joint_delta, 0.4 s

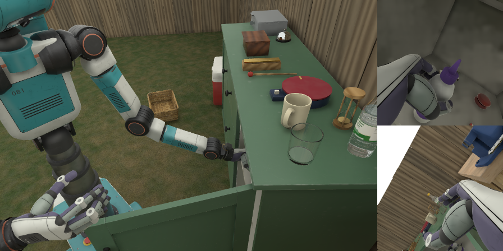R joints 72 62 -89 115 -138 -26 -61, 477 -39 955, -26 95 15, 97 25 6, 72, tips 15 4 122, 21 91 122, 4 90 123, -12 91 119, -28 91 103. L joints 14 12 37 57 -5 0 85, 512 578 532, 89 0 -45, 1 -100 1, 39, tips 15 -17 122, 21 -70 123, 4 -72 123, -13 -74 119, -27 -73 108. Torso joints 282. Camera 867 -84 1335, -61 50 -61, 68 73 -7

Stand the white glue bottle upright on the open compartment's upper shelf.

R500499500500500500500500t500500500i500500500m500500500r500500500l500500500 L513504503463498524495485t503469490i500512498m500509497r500505500l500501500
